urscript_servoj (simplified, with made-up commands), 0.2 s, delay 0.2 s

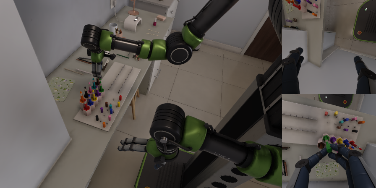R joints -17 20 78 -33 -98 -92, 576 -116 169, -3 12 -99, -23 96 12, 3, tips 0 -11 145, 12 12 147, -12 4 145. L joints 1 -42 140 0 -110 0, 246 222 206, 47 0 -88, -88 0 -47, 126, tips 0 75 145, 12 -74 147, -12 -74 147. Torso joints 740. Base. Camera 230 463 785, 13 -65 -75, -95 -31 11
right: servoj([-0.2922, 0.3436, 1.3612, -0.5805, -1.7114, -1.5980])
right: rq_move(250)
right: set_thumb([0.000, -0.011, 0.145])
right: set_index([0.012, 0.012, 0.147])
right: set_middle([-0.012, 0.004, 0.145])
left: servoj([0.0095, -0.7306, 2.4382, 0.0001, -1.9159, -0.0085])
left: rq_move(0)
left: set_thumb([0.000, 0.075, 0.145])
left: set_index([0.012, -0.074, 0.147])
left: set_middle([-0.012, -0.074, 0.147])
set_torso([0.740])
set_base([0.000, 0.000, 0.0000])

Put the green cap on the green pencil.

right: servoj([-0.2907, 0.3443, 1.3400, -0.5795, -1.6919, -1.5881])
right: rq_move(255)
right: set_thumb([0.000, -0.007, 0.144])
right: set_index([0.012, 0.005, 0.145])
left: servoj([0.0095, -0.7291, 2.4375, 0.0001, -1.9170, -0.0085])
set_base([0.000, 0.000, 0.0001])
